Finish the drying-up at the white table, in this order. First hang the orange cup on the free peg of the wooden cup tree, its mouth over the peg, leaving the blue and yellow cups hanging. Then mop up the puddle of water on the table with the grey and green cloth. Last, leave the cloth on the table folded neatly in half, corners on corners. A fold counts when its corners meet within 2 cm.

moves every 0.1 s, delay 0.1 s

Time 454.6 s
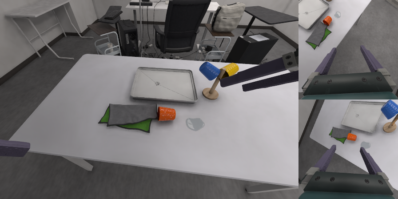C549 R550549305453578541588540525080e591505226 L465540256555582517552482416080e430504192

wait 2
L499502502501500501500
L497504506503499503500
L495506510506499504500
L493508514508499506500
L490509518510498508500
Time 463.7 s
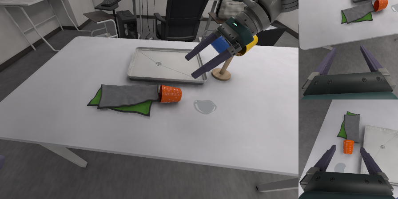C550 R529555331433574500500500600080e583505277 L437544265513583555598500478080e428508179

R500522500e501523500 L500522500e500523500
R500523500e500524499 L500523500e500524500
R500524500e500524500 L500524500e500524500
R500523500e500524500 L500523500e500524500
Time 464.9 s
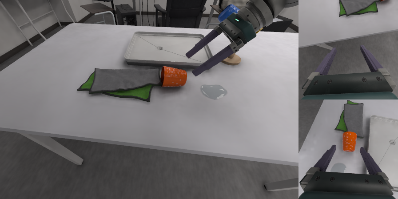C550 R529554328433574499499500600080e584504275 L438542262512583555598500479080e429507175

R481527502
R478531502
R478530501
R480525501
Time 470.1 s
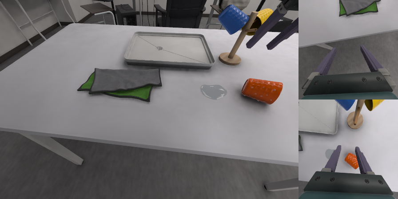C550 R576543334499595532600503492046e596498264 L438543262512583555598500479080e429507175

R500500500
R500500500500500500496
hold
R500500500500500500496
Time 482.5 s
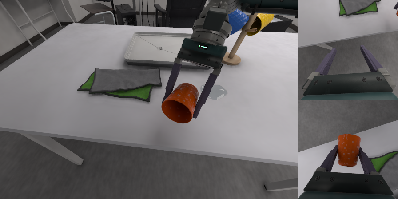C550 R516559291468581450417502556061e576502284 L438543262512583555598499479080e429507175

R516493519501530496500
R517494519501529496500
R517495520501529496500e525481488
R517495519502529496500e523481487
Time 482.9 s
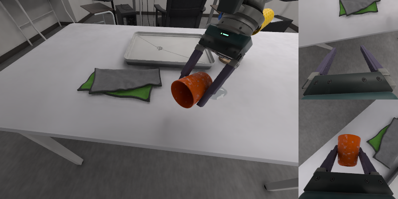C550 R521556298457583465442504581061e588494280 L438543262512583555598499479080e429507175

R518495519502530496500e520485485
R519495518501530496500e518490482
R521495518500530496500e515496480
R522495518500530496500
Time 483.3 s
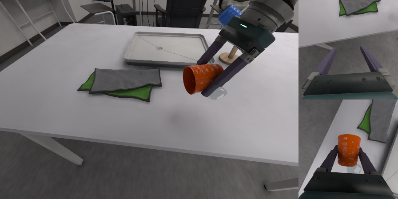C550 R529554306451586489484504599061e596489275 L438543262512583555598499479080e429507175

R523495518500530495500
R523495517500530495500
R524494516499530496500
R525494515499530496500
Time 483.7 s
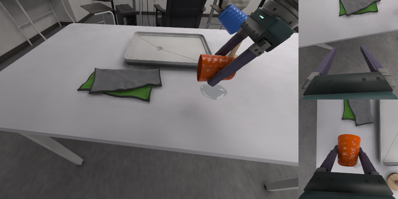C550 R537552313454589506519504598061e600488267 L438543262512583555598499479080e429507175

R526494515499530496500
R527494514498530496500
R528494513497530497500
R529494512497530497500
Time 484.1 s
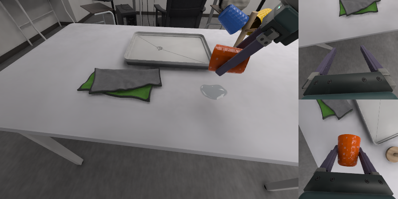C550 R548549319466591522560503580061e602490262 L438543262512583555598500479080e429507175

R529494511497530497500
R529494510497530497500
R529494510497530497500
R530494511496530497500
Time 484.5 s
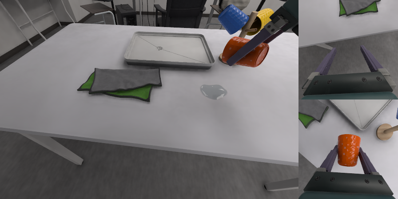C550 R559547323480594529587503549061e602491260 L438543262512583555598500479080e429507175

R530494511496529498500
R529494514496529498500
R527495518497530498500
R523496524497528498500
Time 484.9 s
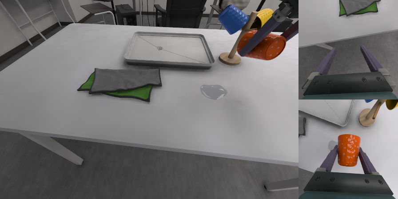C550 R569545327493595529599502516061e601491262 L438543262512583555598500479080e429507175

R517497525497522499500
R510498522498515499500
R505499513
R501500505
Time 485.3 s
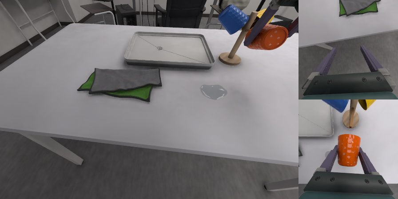C550 R578543336504597525598500482061e599487272 L438543262512583555598500479080e429507175

hold
hold
R501504510
R503508520
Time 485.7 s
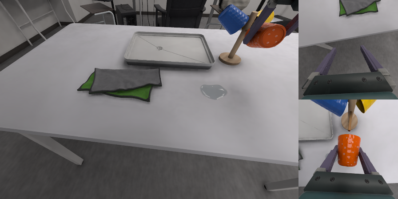C550 R578543338506597525598500478061e598486273 L438543262512583555598500479080e429507175

R504510527e491482523
R504510526
R505509522
R505508519
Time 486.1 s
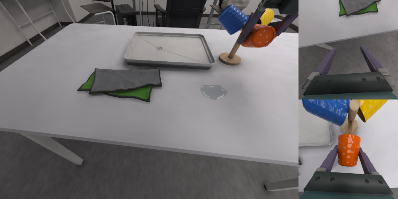C550 R580547347506597524598499478061e595481281 L438543262512583555598500479080e429507175

R505508515
R502508512500500500519
R501505507
hold
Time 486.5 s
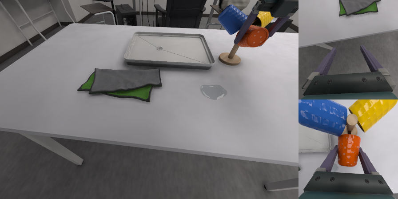C550 R581550353506597525598500478061e591482285 L438543262512583555598500479080e429507175

R500500501
hold
hold
hold
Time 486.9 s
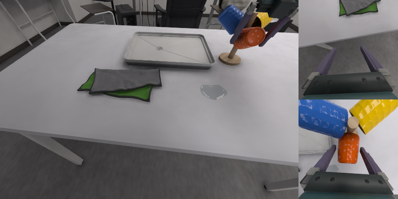C550 R581551354506597525598500478079e590483286 L438543262512583555598500479080e429507175

hold
R500496495e507487498
R499492489e513476495
R497489485500500500500e514475494
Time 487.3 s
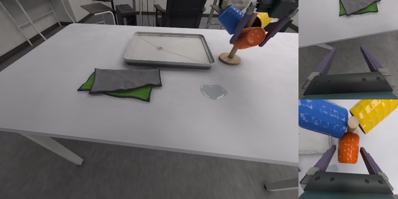C550 R581550354506597525598500478080e590482285 L438543262512583555598500479080e429507175

R493489484e512489490
R490486480500499501500
R491483474
R494482475
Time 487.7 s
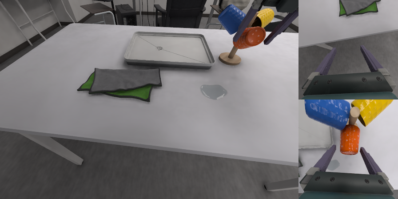C550 R579545347505597525598500479080e596477281 L438543262512583555598500479080e429507175

R497489485e504515487
Re499513494
R498500500500499500465e496512499
R482501497502496500500e495513499
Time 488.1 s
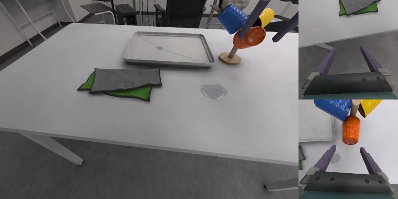C550 R577541341505597526598501479080e598484275 L438543262512583555598500479080e429507175

R461502493504491500500e495510501
R445505493505486501500
R439509496505484501500
R438511499506484502500
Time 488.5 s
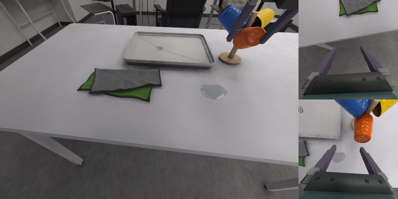C550 R565542339503595530599501489074e596487276 L438543262512583555598500479080e429507175

R437512499506484502500
R438512498506484503500
R436512499506484502500
R436512499506483502500
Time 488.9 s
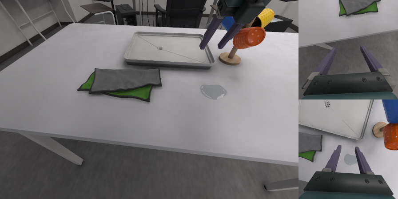C550 R541546338494593537599502510045e589489283 L438543262512583555598500479080e429507175

R436511499506483502500
R438512498506484502500
R439515498506484502500
R441520498506485502500
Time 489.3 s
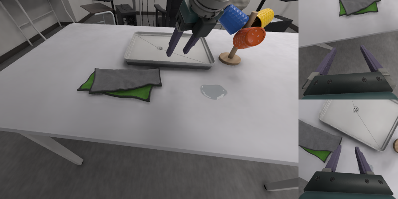C550 R519550338485590542596502530045e575501286 L438543262512583555598500480080e429507175

R444525498506486501500
R454525498505488501500
R467521498503491501500
R483513499502495501500
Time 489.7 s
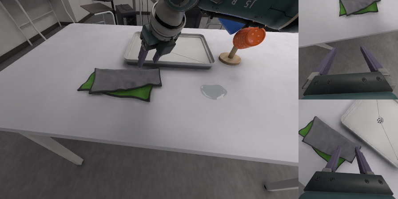C550 R494559337475586545587500549045e560508286 L438543262512583555598500480080e429507175

hold
R500502500
hold
hold
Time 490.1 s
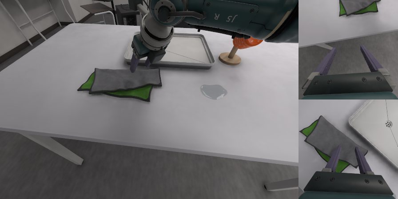C550 R490563336472585545585500553045e557509285 L438543262512583555598500479080e429507175

hold
R501513499
R501525499
R502529498
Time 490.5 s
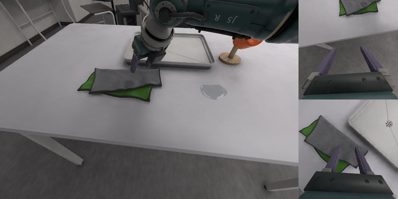C550 R490563336472585545585500553045e557510285 L438543262512583555598500479080e429507175

R501522498
R501513499
hold
hold
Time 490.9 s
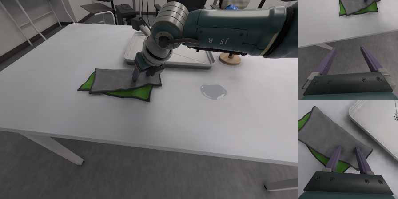C550 R491573336472585545585500553045e555512282 L438543262512583555598500479080e429507175

hold
R512504496498498499500
R525504492498497498500
R540504489497496498500
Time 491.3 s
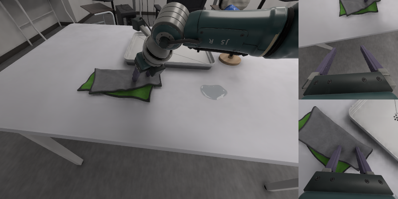C550 R491573336471585545584500554045e557512282 L438543262512583555598500479080e429507175

R547504486496495497500
R551504485496495497500
R551504485496495496500
R549504485496495496500
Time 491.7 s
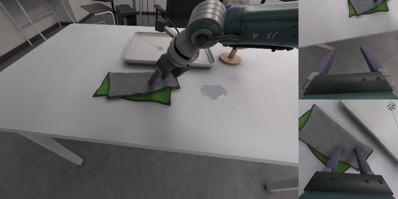C550 R507573332470587540581500559045e572507281 L438543262512583555598500479080e429507175

R546504486496495497500
R543503487497495497500
R540503488497495497500
R536504488497496497500
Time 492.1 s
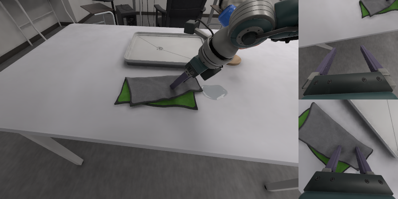C550 R524573327470589535577500564045e586497280 L438543262512583555598500479080e429507175

R535504489497496497500
R535503490497497497500
R536503492497497498500
R535503497
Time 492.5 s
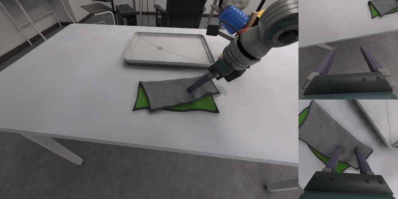C550 R537573324471590531573500569045e593486281 L438543262512583555598500479080e429507175

R536503502
R535504504499500498500
R535504504
R534503499
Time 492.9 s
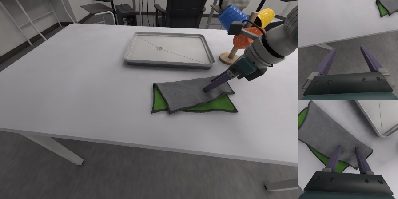C550 R550573325470591530572501570045e595476283 L438543262512583555598500479080e429507175

R532503491
R518504484
R503504481
R492503480
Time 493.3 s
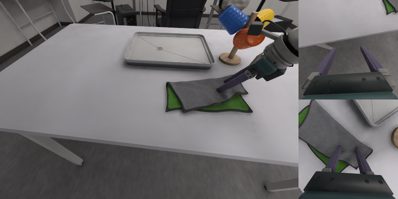C550 R560573323471591529571500570045e594470284 L438543262512583555598500479080e429507175

R486503483
R477503493
R478503504
R493503513
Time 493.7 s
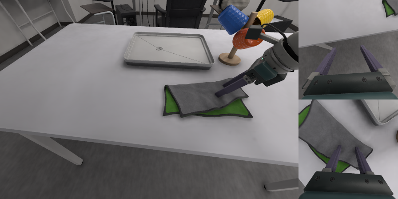C550 R556573319472591530572499570045e594470284 L438543262512583555598499479080e428507175

R511503516
R521503514
R523503507
R523503503
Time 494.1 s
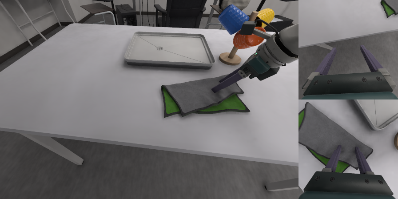C550 R557573325471591529572501570045e594472284 L438543262512583555598500479080e429507175

R522503501
R520503500
R519503499 Le500500500
R518503499
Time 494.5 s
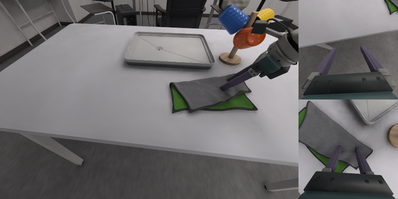C550 R564573326471591530572499569045e594470284 L438543262512583555598500479080e429508175

R520504498 Le500497499
R518504498
R514503494 Le499503501
R506503484
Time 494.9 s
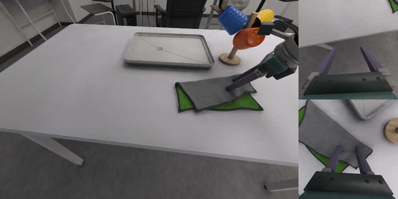C550 R569573326473592530572499569045e595469284 L438543262512583555598500479080e429507175

R494503477e505498495 L501502499500500500465e498506501
R488503478e503499496 L502499501500501500500e499504503
R483503489 L504501504500501500500
R481503493 L505497507501502500500e501503507
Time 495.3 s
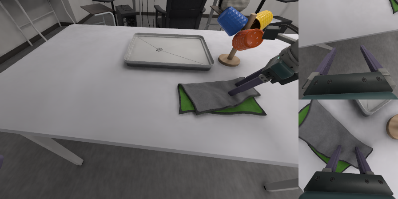C550 R568574321473591530572499569045e595469283 L438545262512583555598499479080e429508175

R479504496 L506500507502502500500e501505506
R480504497 L507502506501502499500e500509506
R475503497 L506499507501502499500
R465503496 L514499517503505499500
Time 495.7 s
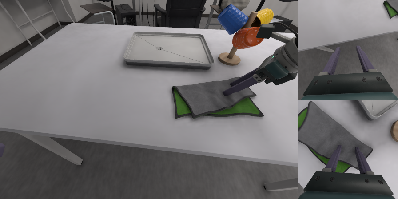C550 R563573321472591530572499569045e594468284 L441543265514582556597499477049e429508178

R454503497e500525495 L527500529505508499500
R446503497e497529498 L535499537506510498500
R441503497 L536499539507511498500
R441503497 L534502538507511498500
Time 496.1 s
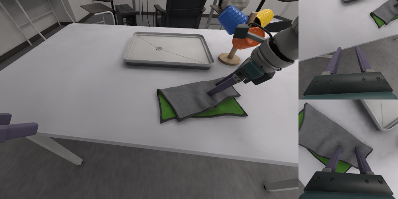C550 R549573320473592530572499569045e594475284 L450543275521578558595499468045e432511186

R443503497 L534507537507510497500
R444503498 L530517533506509497500
R444503498 L524526528505508498500
R453503498 L515528519504506499500
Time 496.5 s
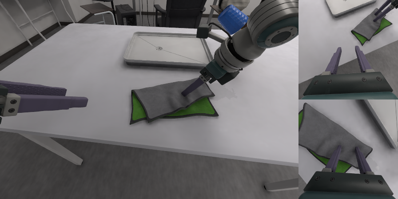C550 R528573320473592529572499570045e588488285 L464546290532572561589499455045e439514198

R462503498 L508524512
R477503497 L502515505501501500500
L500507501
R495503498
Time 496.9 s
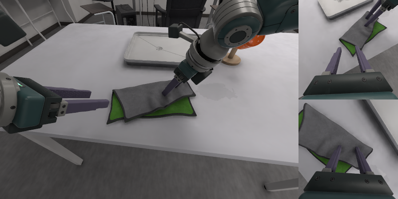C550 R515573320472591529572499570045e579497286 L468554295536570562587500450045e443515203

L499501498500500500500
hold
L499500499
hold
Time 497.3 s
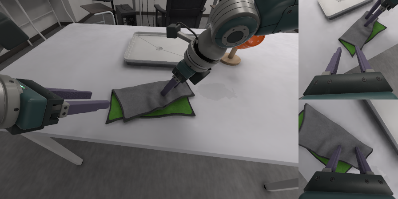C550 R514573320472591529572499570045e579497286 L468555295536570562586500450045e443515203

hold
L498500499
hold
hold
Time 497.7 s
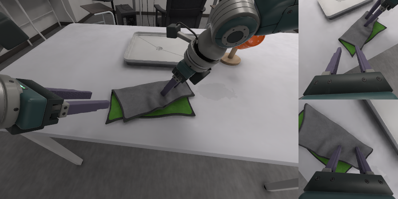C550 R514573320472591529572499570045e579497286 L468555295536570562586500450045e443515203

hold
R498492497 L501506499499499501479
R500484494500499501490 L504513499497497502500
R509484483502497502490 L508522498494495503500
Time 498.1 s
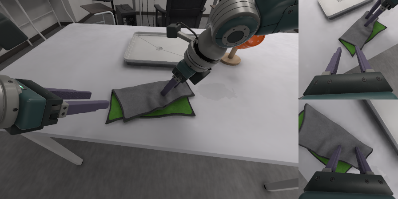C550 R514572320472591529572500570045e579496286 L468556295536570562587500450045e443515203

R520492470503495504479 L511526498493494503500
R526498461504494505500 L511528498493494503500
R526502459504493505500 L509526498494495503500
R520507467503494504500 L505521499
